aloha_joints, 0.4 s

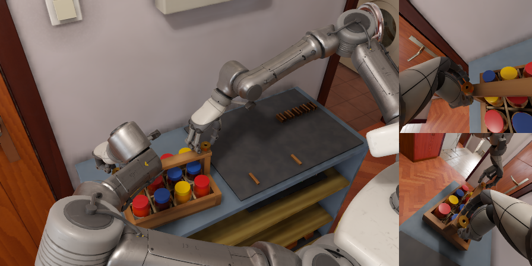R joints 107 48 -97 109 114 -34 -10, 592 24 179, 1 0 -100, 14 99 0, 38, tips 14 23 134, 25 77 136, 7 78 135, -11 44 71. L joints 109 74 -117 119 60 -52 90, 670 292 177, 0 -1 -100, -99 -16 0, 38, tips 14 -23 134, 26 -78 135, 7 -78 135, -11 -43 71. Torso joints 634. Base. Camera 18 555 944, 55 -49 -68, -65 -76 2
[1.902, 1.297, -2.046, 2.083, 1.044, -0.906, 1.573, 0.37, 0.014, -0.023, 0.134, 0.026, -0.078, 0.135, 0.007, -0.078, 0.135, -0.011, -0.043, 0.071, 1.867, 0.846, -1.691, 1.910, 1.989, -0.589, -0.169, 0.37, 0.014, 0.023, 0.134, 0.025, 0.077, 0.136, 0.007, 0.078, 0.135, -0.011, 0.044, 0.071, 0.634, 0.000, 0.000, 0.000]

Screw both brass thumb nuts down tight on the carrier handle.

[1.950, 1.070, -2.026, 1.983, 1.326, -1.395, 2.265, 0.37, 0.014, -0.023, 0.134, 0.026, -0.077, 0.135, 0.007, -0.079, 0.135, -0.011, -0.043, 0.071, 1.651, 0.658, -1.313, 1.496, 2.321, -1.292, -1.151, 0.37, 0.014, 0.023, 0.134, 0.026, 0.077, 0.136, 0.007, 0.078, 0.135, -0.011, 0.044, 0.071, 0.634, 0.000, 0.000, 0.000]
